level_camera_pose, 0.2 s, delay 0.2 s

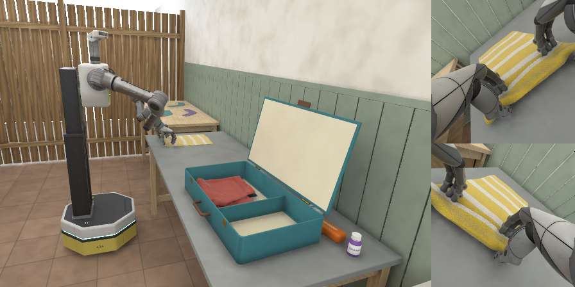R -338 666 2062, 1 100 4, 90 -3 44, 45, tips 14 20 134, 25 81 136, 6 82 135, -11 80 132. L -405 666 2220, 4 100 -3, -97 3 -23, 36, tips 14 -25 134, 25 -77 136, 7 -77 135, -11 -76 131. Base. Camera 685, 1 30 95, 100 -5 0
R416666765501600504590497544045t500500500i500500500m500500500r500500500 L399666805504600497403503477036t500500500i500500500m500500500r500500500 B500500500

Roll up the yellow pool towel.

R414667765500600504590498544033t500505501i500491500m500493500r500490500 L397667805503600497403502477023t501494500i500509500m500508500r500508500
